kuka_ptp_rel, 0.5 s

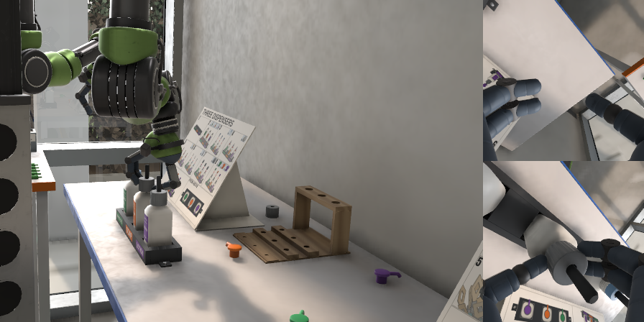R joints -46 -15 107 -16 -97 -71, 264 1 125, -18 35 -92, -40 83 40, 29, tips 0 -23 128, 12 22 130, -12 24 130. L joints 18 -7 118 -42 -107 -102, 367 385 242, 0 0 -100, -34 94 0, 45, tips 0 32 130, 12 -31 131, -12 -31 131. Torso joints 817. Base. Camera -479 -1051 464, 69 69 -20, 71 -70 5

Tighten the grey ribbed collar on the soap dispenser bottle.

R: PTP_REL {A1 -3.47, A2 -1.56, A3 1.13, A4 16.25, A5 -7.38, A6 64.93}
R: GRIP(14.6)
L: PTP_REL {A1 -0.02, A2 0.06, A3 -0.08, A4 -0.01, A5 -0.01, A6 0.01}
L: GRIP(45.2)
